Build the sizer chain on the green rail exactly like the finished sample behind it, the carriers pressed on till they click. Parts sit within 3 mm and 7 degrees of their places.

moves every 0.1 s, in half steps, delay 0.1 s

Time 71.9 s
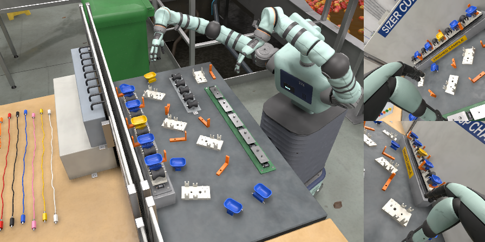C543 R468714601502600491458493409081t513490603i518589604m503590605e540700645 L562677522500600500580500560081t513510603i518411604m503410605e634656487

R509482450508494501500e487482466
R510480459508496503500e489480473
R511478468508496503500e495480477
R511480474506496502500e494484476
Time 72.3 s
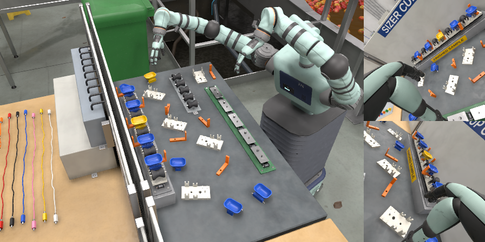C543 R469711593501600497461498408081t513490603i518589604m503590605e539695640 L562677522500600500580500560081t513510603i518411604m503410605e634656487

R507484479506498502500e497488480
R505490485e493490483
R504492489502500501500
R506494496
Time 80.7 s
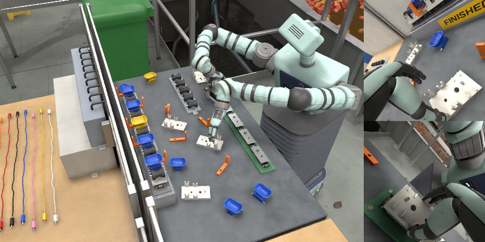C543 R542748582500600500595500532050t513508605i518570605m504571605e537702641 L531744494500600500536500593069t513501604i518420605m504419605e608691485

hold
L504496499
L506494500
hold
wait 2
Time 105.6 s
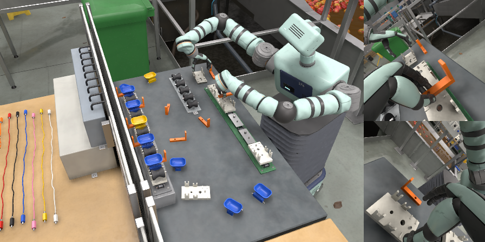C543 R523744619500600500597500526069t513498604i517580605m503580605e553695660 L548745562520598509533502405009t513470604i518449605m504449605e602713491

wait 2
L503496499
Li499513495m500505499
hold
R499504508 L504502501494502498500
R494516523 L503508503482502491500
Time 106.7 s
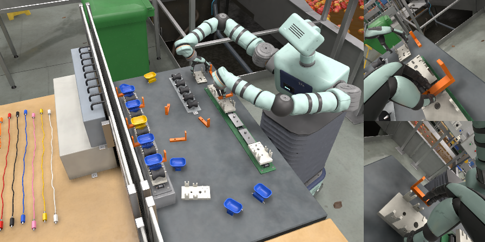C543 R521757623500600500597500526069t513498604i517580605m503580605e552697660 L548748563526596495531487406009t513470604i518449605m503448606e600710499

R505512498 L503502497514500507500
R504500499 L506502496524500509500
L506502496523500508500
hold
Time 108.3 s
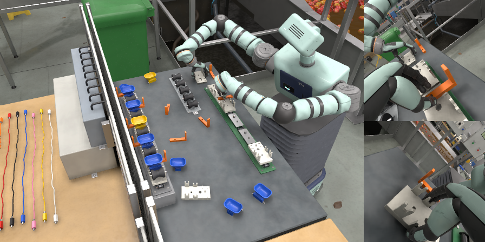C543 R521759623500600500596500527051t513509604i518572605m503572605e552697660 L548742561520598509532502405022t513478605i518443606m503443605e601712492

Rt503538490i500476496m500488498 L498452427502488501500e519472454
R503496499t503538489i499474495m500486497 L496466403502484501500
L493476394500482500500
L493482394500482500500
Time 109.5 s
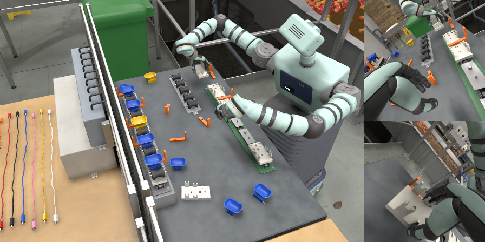C543 R521744616500600500590500543050t513510604i517572605m503572605e550696657 L542730496515597517566503425023t513478604i518443606m503443605e620706463

R500474445500460500500 L498484416500486500500e495512502
R501476437500452500500 L499488425498486499500
R500482428500444500500e471454426 L499490436498488499500
R500488422500440500500e472456418 L500490453499492502500
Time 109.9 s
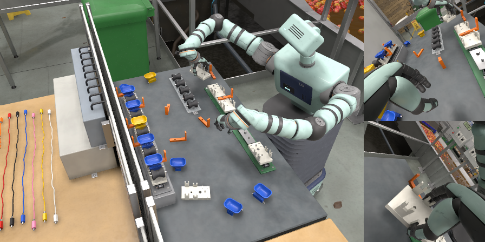C543 R520740602501600500569499573050t513510604i517572605m503572605e544688644 L541727479514597519574503432023t513478604i518443606m503443605e620707462

R503490420499438502500e476464417 L501494479
R505494419497438501500 L503498497
R505494419498438499500 L504498501498500499500
R508494418500438500500
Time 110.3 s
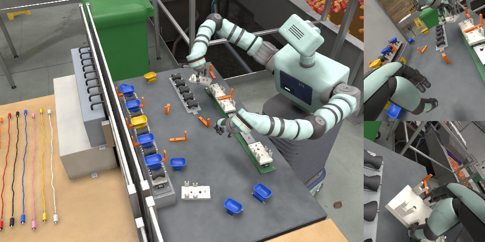C543 R521739582501600501522499598050t513510604i517572605m503572605e540681628 L540727476513597518575503433023t513478604i518443606m503443605e619706463

R510492417499438502500
R513492415497438501500 L506496502
R517494415498440499500
R521494416498440499500
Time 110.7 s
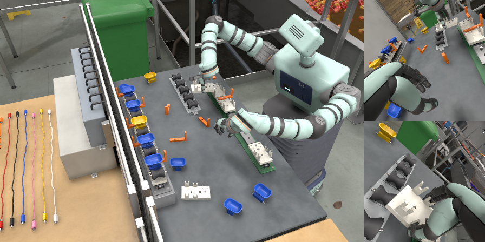C543 R523739565500600501480499598050t513510604i517572605m503572605e539677612 L541727476513597518575502433023t513478604i518443606m503443605e619706463

R524494415498438499500
R529494413498438499500
R535494413497438501500
R541494415497438501500
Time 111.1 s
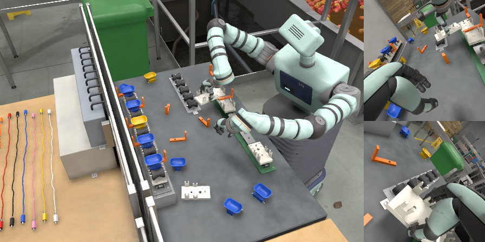C543 R530738544500600501433499574050t513510604i517572605m503572605e541675598 L541727476513597518575502433023t513478604i518443606m503443605e619706463

R547494415498438499500e507506445
R554494415498438499500
R560494415496438499500
R566494417496438499500
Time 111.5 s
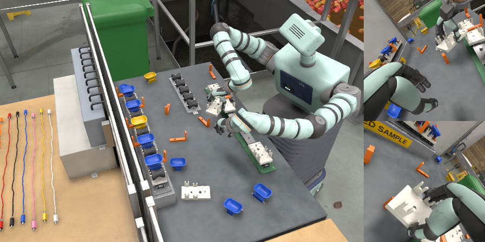C543 R540738527500600501409499541050t513510604i517572605m503572605e544674587 L541727476513597518575503433023t513478604i518443606m503443605e619706463

R569494419498440499500
R574494422498440499500
R581494427498442499500
R583502434498446499500
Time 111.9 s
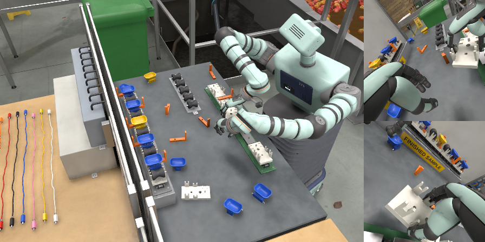C543 R556737509499600501400499496050t513510604i517572605m503572605e550674575 L541727476513597518575503433023t513478604i518443606m503443605e619706463

R580518441497450497500e510530453
R564532457497460497500e501540460
R533544478498478499500
R510542495
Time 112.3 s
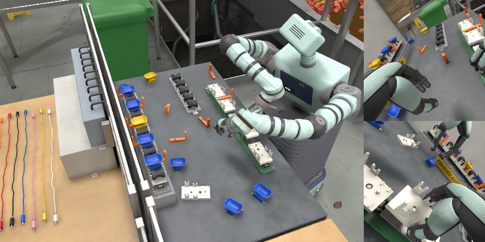C543 R570746499499600501406500467050t513510604i517572605m503572605e552680566 L541727476513597518575503433023t513478604i518443606m503443605e619706463

R501520503
hold
hold
hold
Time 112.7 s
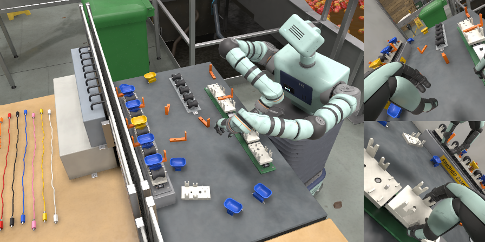C543 R570748500500600500405500467050t513510604i517572605m503572605e551681566 L541727476513597518575503433023t513478604i518443606m503443605e619706463

R499496502
hold
R499496504 L502498505
R499496504
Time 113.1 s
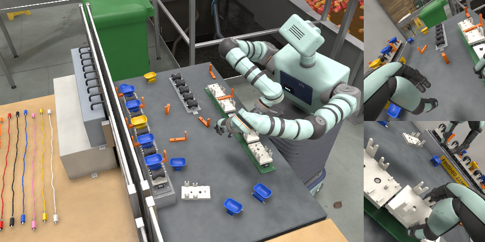C543 R569748500500600500405500467050t513510604i517572605m503572605e551681566 L541727476513597518575503433023t513478604i518443606m503443605e619706463

L502496505
hold
Rt502537489m501486498
hold
R501500503499500497500
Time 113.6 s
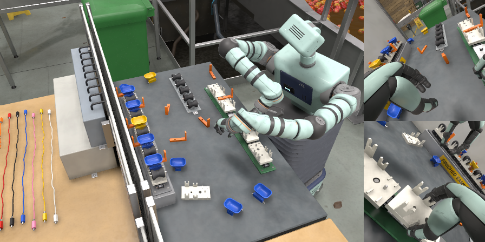C543 R569748500500600500405500467050t512510604i517572605m503572605e551682566 L541727476513597518575503433023t513478604i518443606m503443605e619706463

R503504503499498497500
R503506503498498499500
R501508503
R502510501
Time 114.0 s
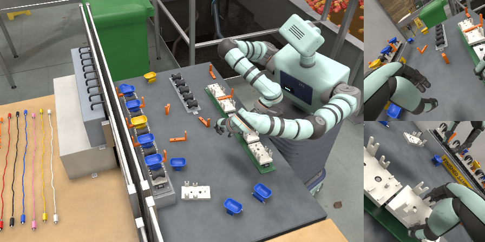C543 R570749500501600499406500466050t512510604i517572605m503572605e550683566 L541727476513597518575503433023t513478604i518443606m503443605e619706463

R502512501
R501508503
hold
hold
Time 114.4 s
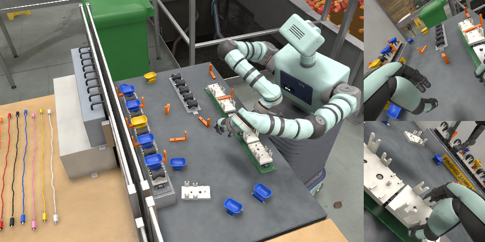C543 R570751500501600499406500467050t511510604i517572605m503572605e550684566 L541727476513597518575503433023t513478604i518443606m503443605e619706463

R501510503502500501500t505542485i500471494m501483497
R501516503504500501500t506546482i500468492m501482496
R502522501t506547481i500467492
R502526501m500481496
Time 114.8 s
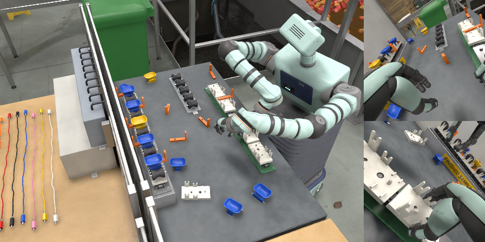C543 R570753500500600500406500467049t511510604i518572605m504572605e550684565 L541727476513597518575503433023t513478604i518443606m503443605e619706463

R500522500m500482496
hold
hold
hold
R501506503t503526495i499483498m500491499
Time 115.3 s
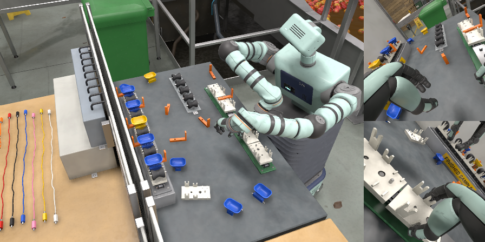C543 R570753500500600500406500467049t511510604i518571605m503572605e550685565 L541727477513597518575503433023t513478604i518443606m503443605e619706463

R501498503500500500500t500501500i500500501m500500501
R502498501t500499500i500501500m500501500
Rt500499500i500502500m500501500
Rt500499500i500502500m500502500
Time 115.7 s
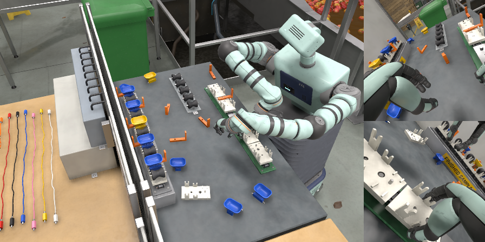C543 R570753500500600500406500467054t511507604i518574605m503574605e550684565 L540727476513597518575503434023t513478604i518443606m503443605e619706463

R503492503t500499500i500502500m500503500
R501472503t501491499i500507500m500509500 L503498503
R499448504t501491500i500509500m500509500
R490432516t501494500i500506500m500505500
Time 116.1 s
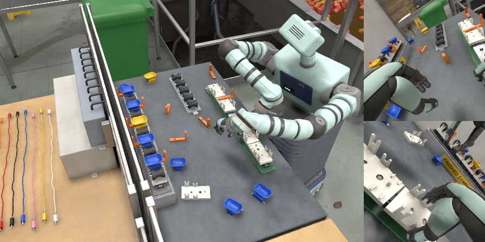C543 R570747500500600500406500467069t512500604i518581606m503582605e551681566 L541727476513597518575503433023t513478604i518443606m503443605e619706463

R478426532t501499501i500500499m500499500
R462444554t501501500i500496500m500497500
R449466573m500496500e460492583
R442474579i500498500
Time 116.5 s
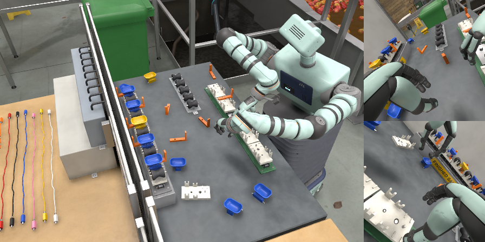C543 R560735513500600500406500467068t513500604i518579605m503580605e546674581 L541727476513597518575503433023t513478604i518443606m503443605e619706463

R440472579
R442468579
R444468580
R444468580
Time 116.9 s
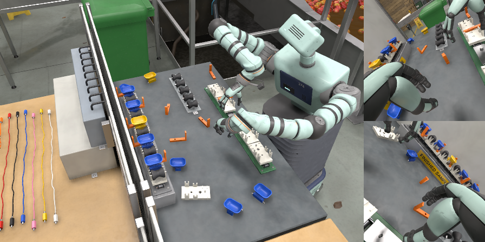C543 R547728530500600499406500467067t513500604i518578605m503579605e541673604 L541727476513597518575503433023t513478604i518443606m503443605e619706463

R442468579
R443468577
R445470578
R445468578
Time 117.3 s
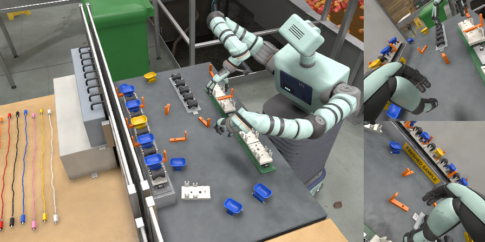C543 R536723545500600500406500467067t513500604i518578605m503579605e542676627 L540727476513597518575503433023t513478604i518443606m503443605e619706463

R445468578
R443468575
R447470572
R458474559
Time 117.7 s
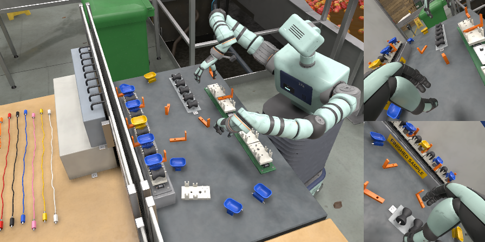C543 R523716562500600500406500467067t513500604i518578605m503579605e547683645 L540727476513597518575503433023t513478604i518443606m503443605e619706463

R470480542500500500500
R486488522
hold
hold
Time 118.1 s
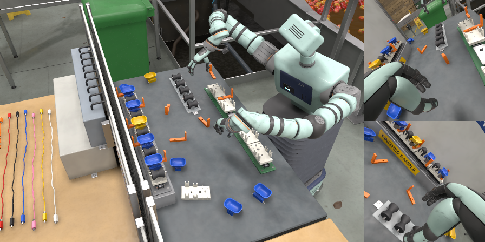C543 R518714568500600499406500467067t513500604i518578605m503579605e549685650 L540727476513597518575502433023t513478604i518443606m503443605e619706463

hold
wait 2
R504496499
R507496498
hold
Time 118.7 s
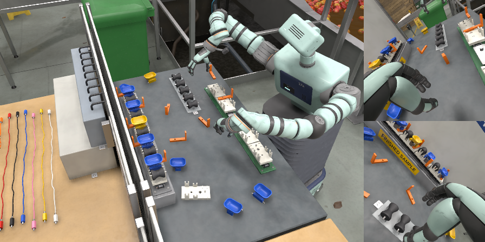C543 R519714568500600500406500467067t513500604i518578605m503579605e549685650 L540727476513597518575502433023t513478604i518443606m503443605e619706463

hold
R503496499
hold
B501500496
B506499485
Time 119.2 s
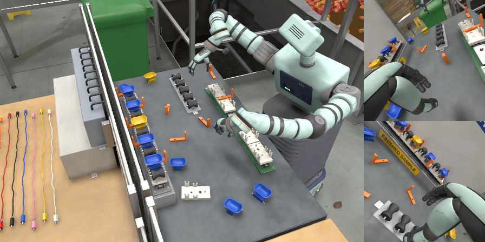C543 R519714569500600500405500468067t513500604i518578605m503579605e549685650 L539727477513597518574503433023t513478604i518443606m503443605e619706463

B512499468
B518498453
B522497442
B524497437
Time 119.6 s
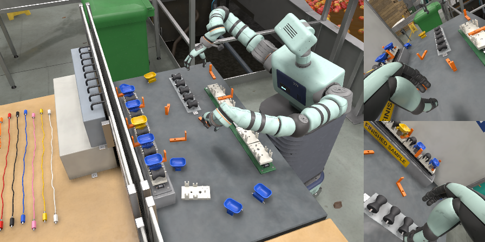C543 R509715587501600499402501482067t513500604i518578605m503579605e553685661 L516728494516597516563502422023t513478604i518443606m503443605e597706467

B523497438
B520497446
B516498458
B510499473
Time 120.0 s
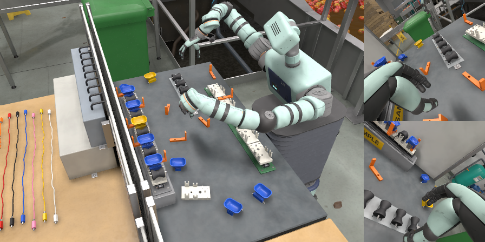C543 R507714604500600499400500496067t513500604i518578605m503579605e560685674 L501727511518597514551503414023t513478604i518443606m503443605e572706474

hold
hold
hold
hold
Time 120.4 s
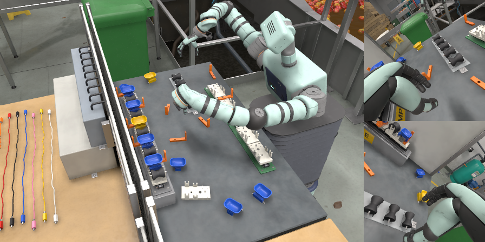C543 R507714607500600499400500498067t513500604i518578605m503579605e560685675 L499727513518598513550503413023t513478604i518443606m503443605e569706476

hold
hold
hold
hold
